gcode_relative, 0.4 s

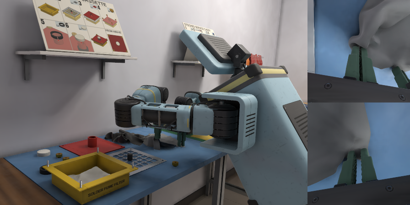R 431 -32 14, 0 0 -100, -48 -88 0, 10. L 489 88 63, 0 0 -100, 1 -100 0, 2. Base. Camera -293 997 410, 66 -74 -15, -74 -67 4

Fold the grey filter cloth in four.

T1 G91 G1 X-0.9 Y0.1 Z0.0 A0.0 B-0.2 C0.1 S4.1
T2 G91 G1 X0.0 Y0.0 Z0.0 A0.0 B0.0 C0.0 S0.0
